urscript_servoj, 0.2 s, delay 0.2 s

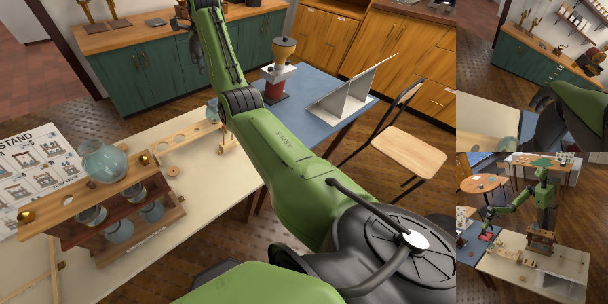R joints 75 5 50 -89 3, 757 -211 367, -1 1 -100, 99 -12 -1, 68, tips 15 5 124, 24 88 125, 6 88 125, -10 40 66. Torso joints 667. Base. Head -25 52. Camera 118 -32 685, 56 -26 -79, -42 -91 0
servoj([1.3163, 0.0828, 0.8696, -1.5520, 0.0451])
rq_move(73)
set_thumb([0.015, 0.005, 0.124])
set_index([0.024, 0.088, 0.125])
set_middle([0.006, 0.088, 0.125])
set_ring([-0.010, 0.040, 0.066])
set_torso([0.667])
set_base([0.000, 0.000, 0.0000])
set_head([-0.4370, 0.9086])

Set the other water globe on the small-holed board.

servoj([1.1519, 0.1281, 0.8416, -1.3565, 0.0909])
set_index([0.024, 0.088, 0.126])
set_ring([-0.010, 0.040, 0.065])
